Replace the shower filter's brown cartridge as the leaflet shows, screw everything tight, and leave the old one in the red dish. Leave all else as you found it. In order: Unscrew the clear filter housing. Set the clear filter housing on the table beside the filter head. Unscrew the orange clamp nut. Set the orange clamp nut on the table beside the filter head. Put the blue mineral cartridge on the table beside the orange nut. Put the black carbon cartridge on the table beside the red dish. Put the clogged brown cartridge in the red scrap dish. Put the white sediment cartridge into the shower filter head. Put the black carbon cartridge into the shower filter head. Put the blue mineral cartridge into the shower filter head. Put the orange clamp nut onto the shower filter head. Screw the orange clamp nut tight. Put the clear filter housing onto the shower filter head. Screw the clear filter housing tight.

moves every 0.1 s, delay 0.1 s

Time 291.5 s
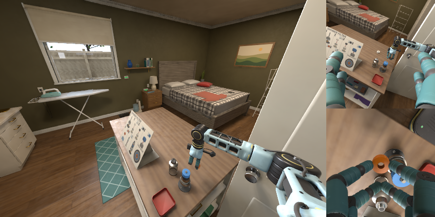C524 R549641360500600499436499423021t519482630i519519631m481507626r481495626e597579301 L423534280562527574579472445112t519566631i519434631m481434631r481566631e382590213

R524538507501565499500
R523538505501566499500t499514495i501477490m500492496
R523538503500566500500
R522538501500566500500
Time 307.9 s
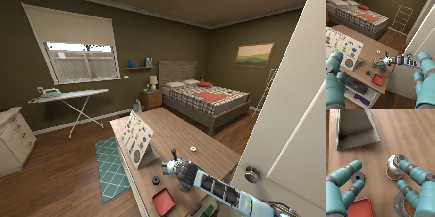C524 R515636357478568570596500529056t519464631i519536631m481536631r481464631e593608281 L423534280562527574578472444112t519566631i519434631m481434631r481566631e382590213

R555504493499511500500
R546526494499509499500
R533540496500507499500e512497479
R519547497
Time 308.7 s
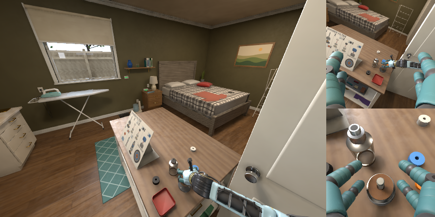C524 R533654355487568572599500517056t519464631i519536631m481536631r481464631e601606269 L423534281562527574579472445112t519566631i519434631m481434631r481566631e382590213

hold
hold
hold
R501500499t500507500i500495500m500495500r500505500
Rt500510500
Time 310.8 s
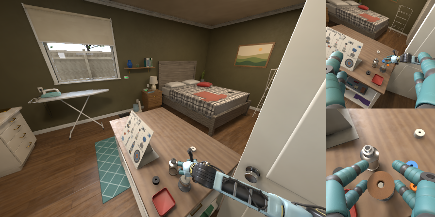C524 R528632351484568571597500522035t519474631i519526631m481528631r481472631e604599275 L423534281562527574579472445112t519566631i519434631m481434631r481566631e382590213

R457512470500486500500r500507499e486516502
R458531471500485500500m500493499
R461542472500485500500m500492499r500508498
R462546472500484501500
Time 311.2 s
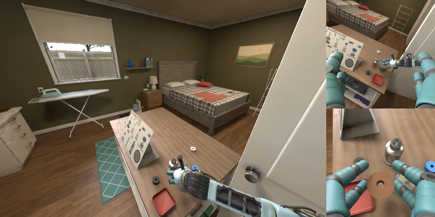C524 R513640342473569568593499538035t519474631i519526631m481528631r481472632e599606275 L423534281562527574579472445112t519566631i519434631m481434631r481566631e382590213

R464546473499485501500
R468540476499487501500m500491498r500509498
R475532480500489500500e488512495
R484520487m500490498
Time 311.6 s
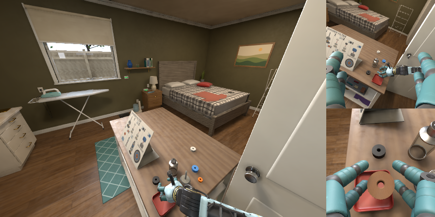C524 R502654334463569562586500552035t519474631i519526631m481528632r481472631e594612271 L423534281562527574579472445112t519566631i519434631m481434631r481566631e382590213

hold
Rm500490498r500510498
hold
Rm500489498
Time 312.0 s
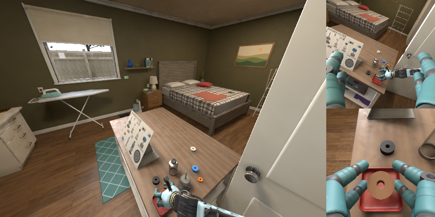C524 R500656332461569561584500554035t519474631i519526631m481528632r481472631e593613271 L423534281562527574579472445112t519566631i519434631m481434631r481566631e382590213

Rm500489497r500511498
Rm500488497
R501503499
R501514499r500512497
R501526499m500488497
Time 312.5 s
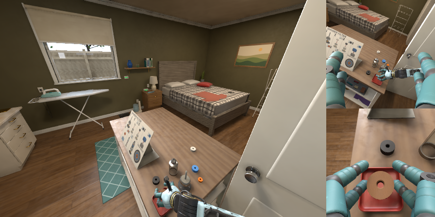C524 R500658332461569561584500554035t519474631i519526631m481527631r481472631e593613271 L423534281562527574579472445112t519566631i519434631m481434631r481566631e382590213

R501532499r500513497
R500532499
R501526499r500514497e495505497
R501518499m500487497e497503499
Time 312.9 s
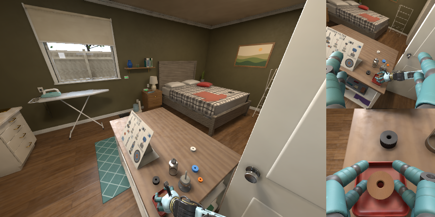C524 R500668332461569561584500554035t519474631i519526631m481527631r481472631e590616268 L423534281562527574579472445112t519566631i519434631m481434631r481566631e382590213

R501509499
hold
Rr500515496
Rm500486497
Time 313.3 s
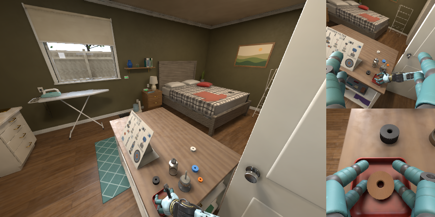C524 R500671332461569561584500554035t519474631i519526631m481527631r481472631e590616268 L423534281562527574579472445112t519566631i519434631m481434631r481566631e382590214

hold
Rt500498500i500502500m500487497r500514496
Rt500490500i500510500m500497498r500505498
Rm500498498r500503498
Rm500499498r500501498
Rm500500499r500500499
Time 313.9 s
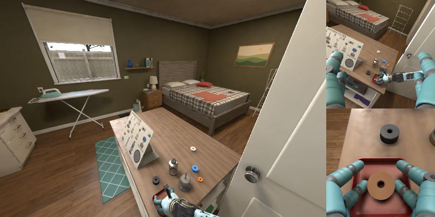C524 R500671332461569561584500554053t519465631i519534631m481529630r481472630e590616268 L423534281562527574579472445112t519566631i519434631m481434631r481566631e382590213

Rm500501500r500499500
Rm500502500r500498500
Rm500503500r500497500
Rm500505501r500495501
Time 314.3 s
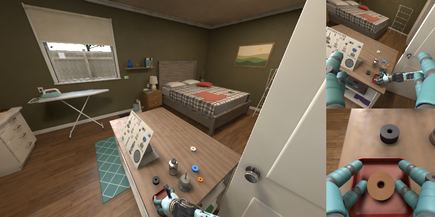C524 R500671332461569561584500554055t519464631i519535631m481531630r481470630e590616268 L423534281562527574579472445112t519566631i519434631m481434631r481566631e382590214

Rm500505501r500495501
Rr500495501
R502491501
R504478504500501501500
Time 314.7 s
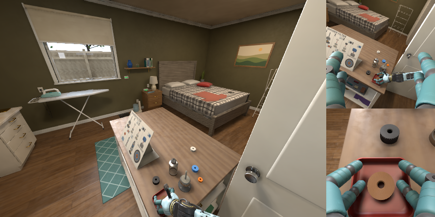C524 R500670332461569561584500554055t519464631i519535631m481535631r481465631e590616268 L423534281562527574579472445112t519566631i519434631m481434631r481566631e382590214

R510465513501504501500
R517455524501507501500
R524450533502509501500e514483518
R526448536502510501500e514481521
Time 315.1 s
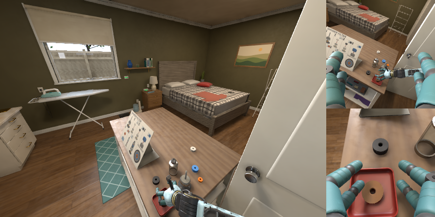C524 R505656339464568564587500549055t519464631i519536631m481535631r481464631e594612272 L423534281562527574579472445112t519566631i519434631m481434631r481566631e382590214

R527449538503510501500e512480520
R528450539503511501500e510481519
R530454542503511501500
R532458545503511501500
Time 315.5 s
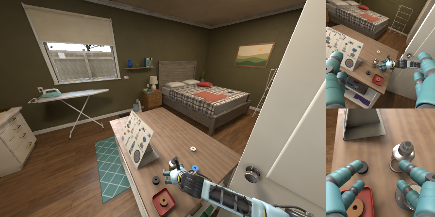C524 R515639353471565570593500538055t519464631i519536631m481535631r481464631e598605279 L423534281562527574579472445112t519566631i519434631m481434631r481566631e382590213

R534466549503511501500
R536473551503511501500e503486515
R539481554503511501500
R540488555503511500500
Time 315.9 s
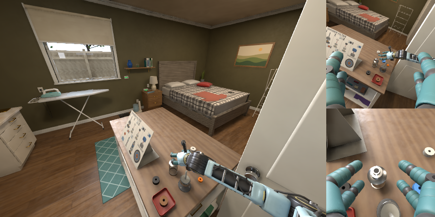C524 R527629371480563575597501526055t519464631i519536631m481535631r481464631e599600284 L423534281562527574579472445112t519566631i519434631m481434631r481566631e382590213

R540494556503511500500
R540497556503510500500e490499515
R540499556503510500500e487500517
R540499555503511500500e484501519
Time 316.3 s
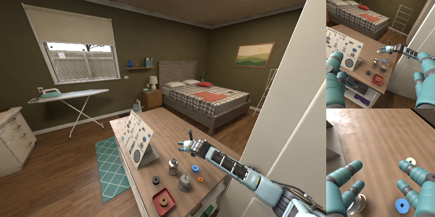C524 R541628390489561579599500514055t519464631i519536631m481535631r481464631e596599289 L423534280562527574579472445112t519566631i519434631m481434631r481566631e382590213

R539500555503511500500e480503521
R539500555503511500500e476502523
R539500555503511500500e473500525
R538499554504510500500
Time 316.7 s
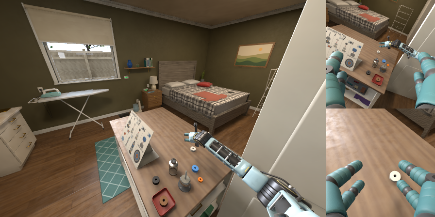C524 R555628410499559581600501501055t519464631i519536631m481535631r481464631e589599297 L423534280562527574579473445112t519566631i519434631m481434631r481566631e382590213

R532500545503509499500
R524500534503507499500
R514500520
R507500509
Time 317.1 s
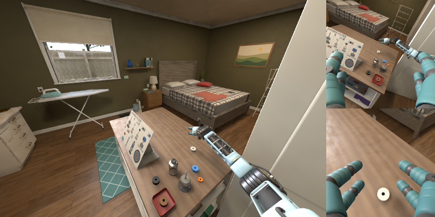C524 R565628423506557582600501492055t519464631i519536631m481535631r481464631e581598304 L424534280562527574579472445112t519566631i519434631m481434631r481566631e382590213

hold
hold
hold
hold
R500501499 L500502499
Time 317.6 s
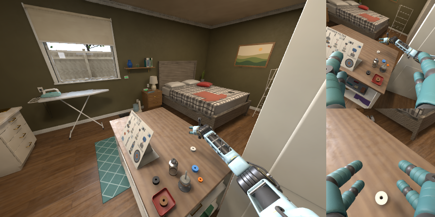C524 R565628424506556583600500492055t519464631i519536631m481535631r481464631e580598304 L424534280562527574579472445112t519566631i519434631m481434631r481566631e382590213

R500506499e499506501 L500507499e500508501
R500514499e499515501 L500515498e500516501
R500523499e499523501 L500523498e500524500
R500530499e497527501 L500530499e502530499
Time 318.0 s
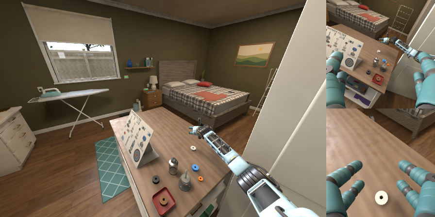C524 R565628424506556583600500492055t519464631i519536631m481535631r481464631e580597305 L423534280562527574579472445112t519566631i519434631m481434631r481566631e382591213

R500531499e497527501 L500531499e502531499
R500528498e498527501 L501529499e501529500
R500527498e498527501 L501527498e500527500
R500525498e498526501 L501526498e500526500
